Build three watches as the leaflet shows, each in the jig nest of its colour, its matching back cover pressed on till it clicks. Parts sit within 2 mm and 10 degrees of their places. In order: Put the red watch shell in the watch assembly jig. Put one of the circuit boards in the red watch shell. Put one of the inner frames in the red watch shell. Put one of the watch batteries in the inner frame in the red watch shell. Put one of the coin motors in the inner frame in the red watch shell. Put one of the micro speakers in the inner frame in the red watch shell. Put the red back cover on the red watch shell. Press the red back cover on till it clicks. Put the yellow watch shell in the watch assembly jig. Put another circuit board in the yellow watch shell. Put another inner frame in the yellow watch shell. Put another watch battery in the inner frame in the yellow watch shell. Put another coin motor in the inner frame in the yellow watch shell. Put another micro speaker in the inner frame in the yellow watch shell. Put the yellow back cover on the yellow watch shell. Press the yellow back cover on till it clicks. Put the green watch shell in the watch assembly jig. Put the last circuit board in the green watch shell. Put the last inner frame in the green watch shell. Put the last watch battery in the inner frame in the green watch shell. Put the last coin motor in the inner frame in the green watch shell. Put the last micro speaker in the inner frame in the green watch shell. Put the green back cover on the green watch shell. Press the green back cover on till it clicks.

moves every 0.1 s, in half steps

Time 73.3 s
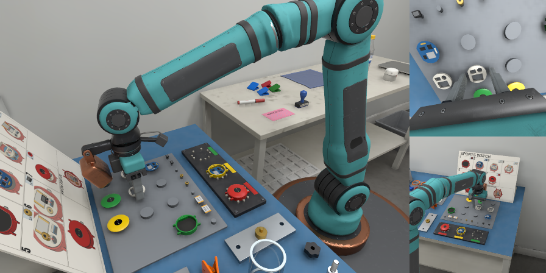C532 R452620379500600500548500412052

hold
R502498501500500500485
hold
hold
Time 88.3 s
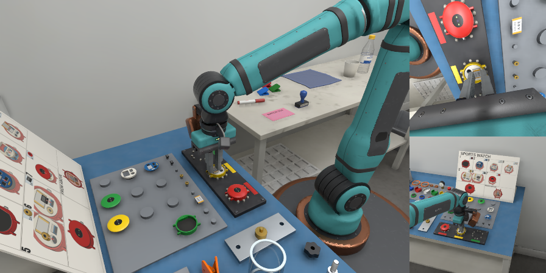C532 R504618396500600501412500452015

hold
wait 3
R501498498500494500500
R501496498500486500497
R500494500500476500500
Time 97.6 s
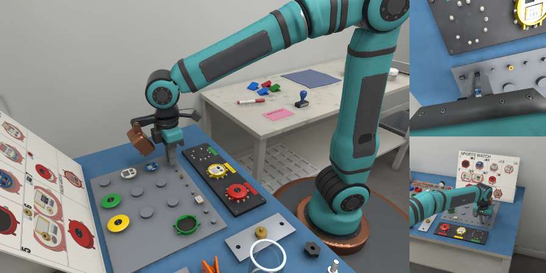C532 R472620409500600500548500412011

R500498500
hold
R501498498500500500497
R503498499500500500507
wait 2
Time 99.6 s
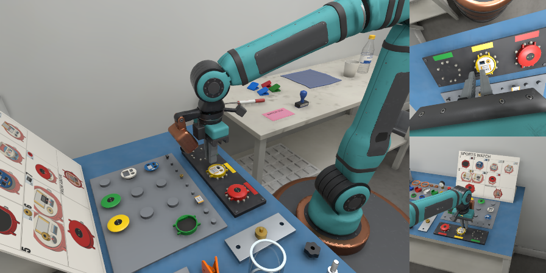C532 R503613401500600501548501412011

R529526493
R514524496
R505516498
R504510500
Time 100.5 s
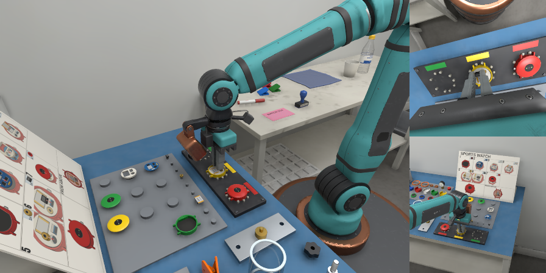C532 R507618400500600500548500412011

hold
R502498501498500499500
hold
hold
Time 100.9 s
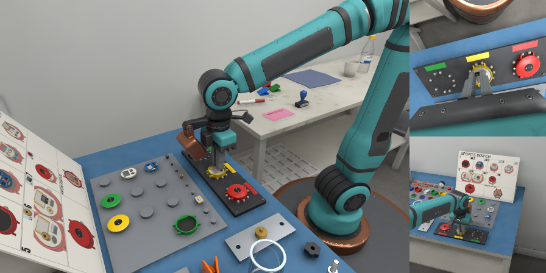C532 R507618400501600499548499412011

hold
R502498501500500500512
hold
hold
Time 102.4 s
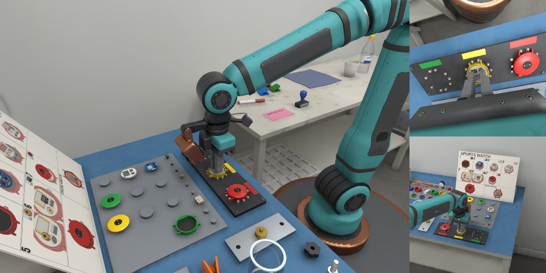C532 R506619397500600500548500412012

hold
R503500499
R504500497
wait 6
R504500502
hold
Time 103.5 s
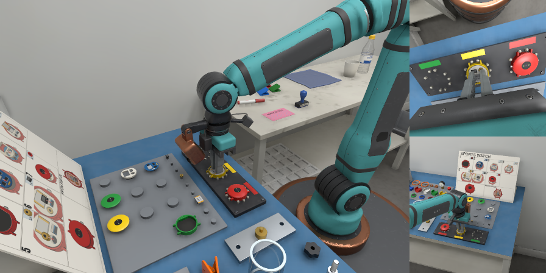C532 R506619397500600500548500412012

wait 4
R504500502
hold
hold
R504496502
R502492501
R502486501
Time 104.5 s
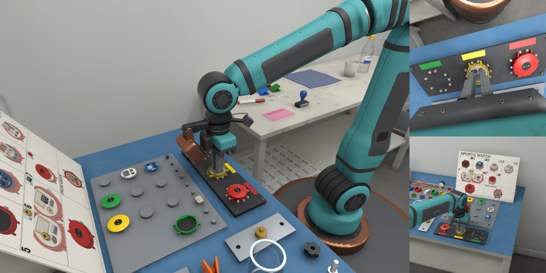C532 R506619397500600500548500412012

R503482499
R503484499
hold
hold
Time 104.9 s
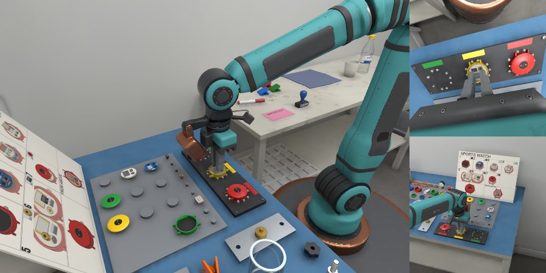C532 R506617397500600500548500412012

hold
hold
R498488499500500500540
R493478496500500500540
R474472481500500500540
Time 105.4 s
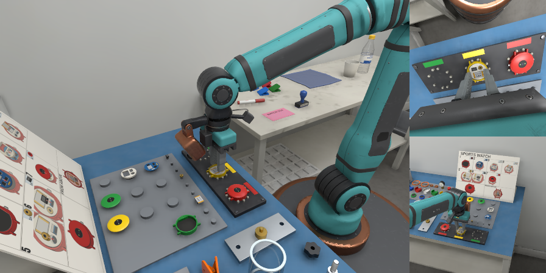C532 R506616397500600500548500412038

R454470464500500500524
R426478444
R405486428
R392494419
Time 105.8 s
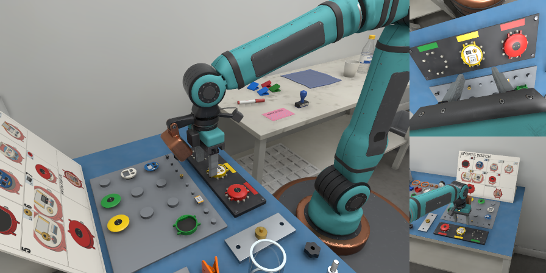C532 R496612390500600500548500412062

R387498414
R386498413
R386498413
R386498413
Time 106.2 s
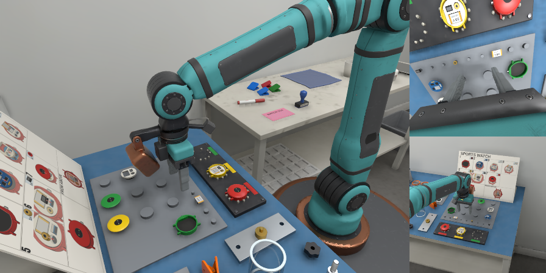C532 R478612376500600501548500412062

R386500413
R385498415
R386500416
R394510419
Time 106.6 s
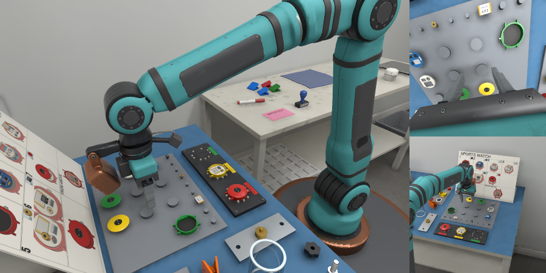C532 R460612363500600501548500412062

R407522429
R432534449
R460540469
R483536486
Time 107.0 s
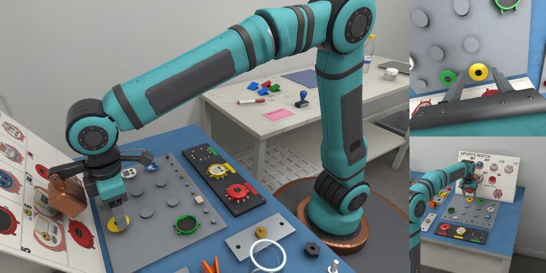C532 R448616353500600501548500412062

R496528495
R500520500
R502514501
hold
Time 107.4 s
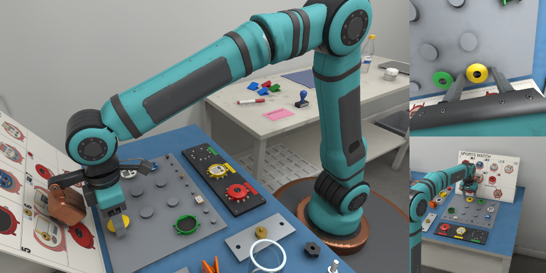C532 R447621353500600500548500412062

hold
hold
hold
R502498501500500500484
hold
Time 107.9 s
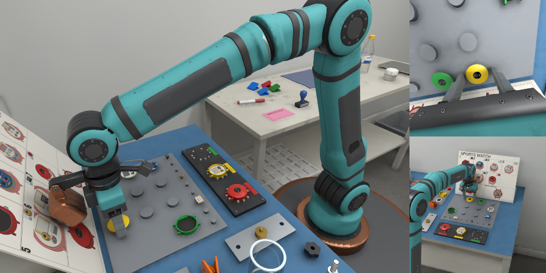C532 R447621353500600500548500412051

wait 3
R500498500499500502497
hold
hold
R502498501500500500500
hold
hold
R502486501
R505474503
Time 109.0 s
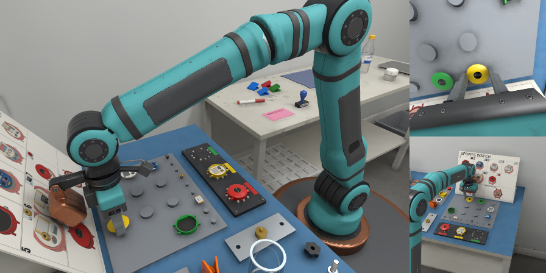C532 R447621353500600500548500412048

R518454512
R536442526
R565448549
R588462568
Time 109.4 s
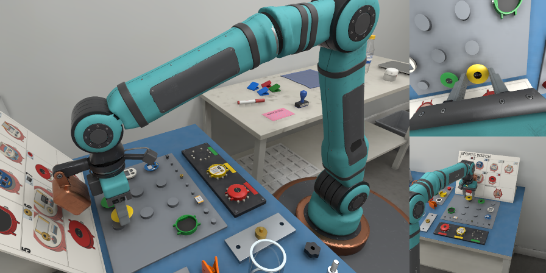C532 R450615355500600500548500412048

R608480582
R616490588
R620496590
R620498590
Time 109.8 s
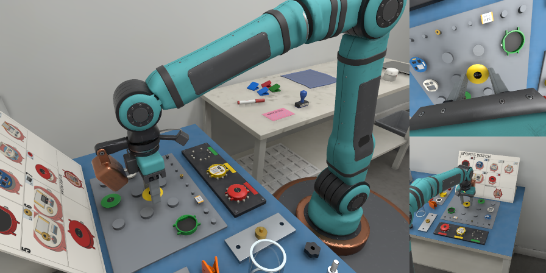C532 R468612369500600500548500412048

R622498589
R622498589
R622498589
R619498587
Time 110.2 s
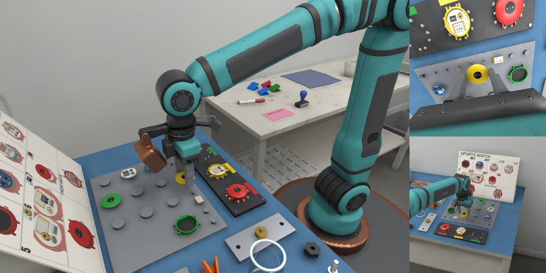C532 R487612382500600500548500412048

R612502583
R602508576
R578520558
R552528538
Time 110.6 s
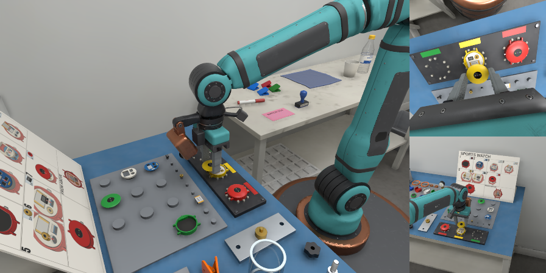C532 R503613395499600500548500412048

R526530519
R511524508
R505516503
R502510501
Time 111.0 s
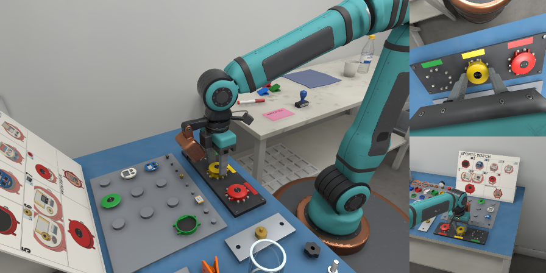C532 R506618397500600500548500412048

hold
hold
hold
hold
R502498501500500500508
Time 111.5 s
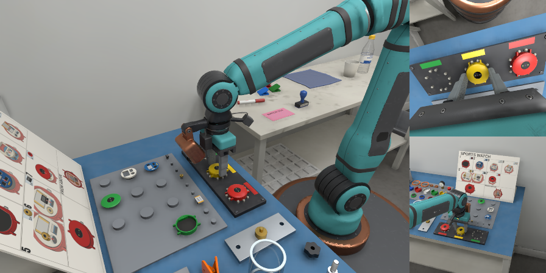C532 R506618397500600500548500412048

hold
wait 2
R502496501
R503494499
R503490499
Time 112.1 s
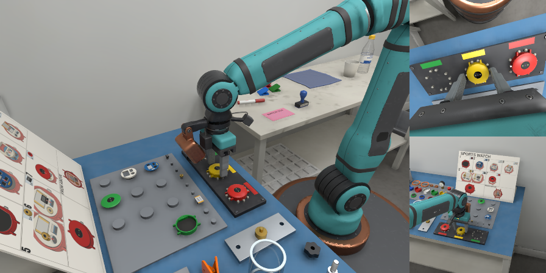C532 R506618397500600500548500412056

R503486499
R500486500
hold
hold
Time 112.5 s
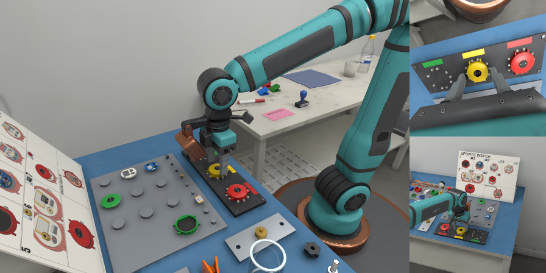C532 R506616397500600500548500412056

R502498501
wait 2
R502500501500500500460
R502502501500500500460
R502508501500500500460
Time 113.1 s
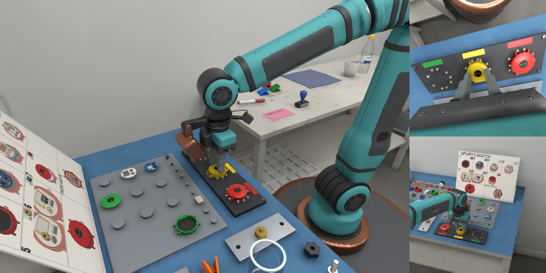C532 R506617397500600500548500412020

R503512499500500500476
R503514499
R503516499
R502522501
R502526501
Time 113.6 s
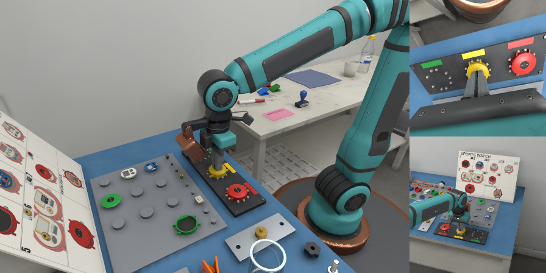C532 R506618397500600500548500412003

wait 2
R503516499
R503508499
R503498499
R503488499
R503480499
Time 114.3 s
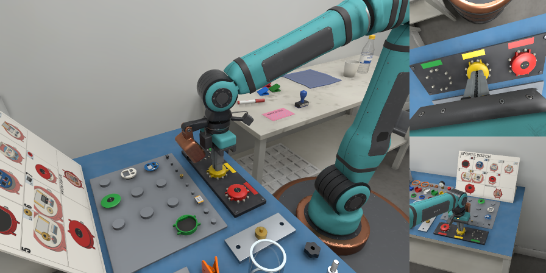C532 R506618397500600500548500412003

R502474501
R502478501
hold
hold
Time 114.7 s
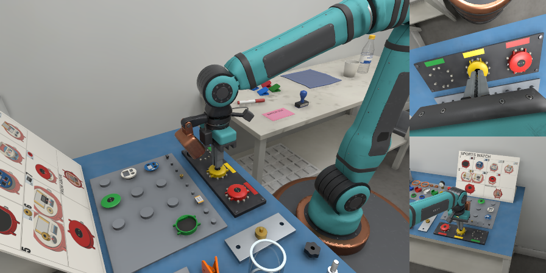C532 R506615397500600500548500412003

hold
R500490496500500500540
R498484487500500500540
R489482467500500500540
R478484445500500500540
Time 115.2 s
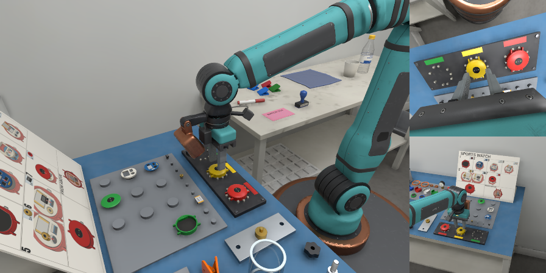C532 R506613396500600500548500412035

R463488416500500500523
R457492395
R451496380
R450498375
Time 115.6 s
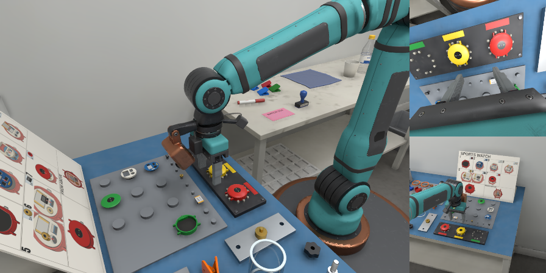C532 R499612381500600501548500412066

R448498374
R448500374
R452504383
R458512397
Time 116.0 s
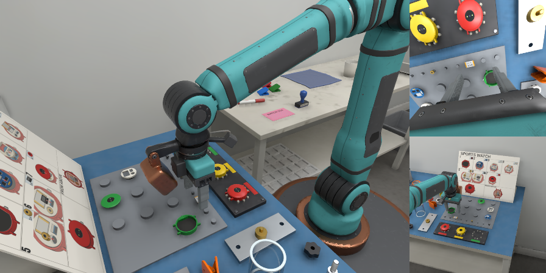C532 R491612361500600501548501412066

R470520425
R482528454
R492526477
R498520492
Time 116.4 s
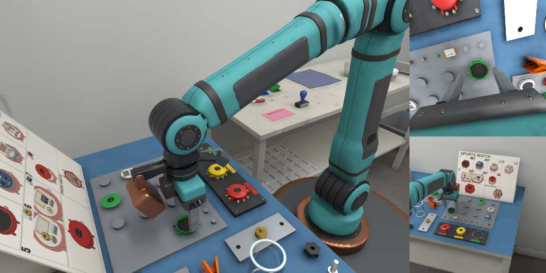C532 R487616352500600501548500412066

R501512498
hold
hold
hold
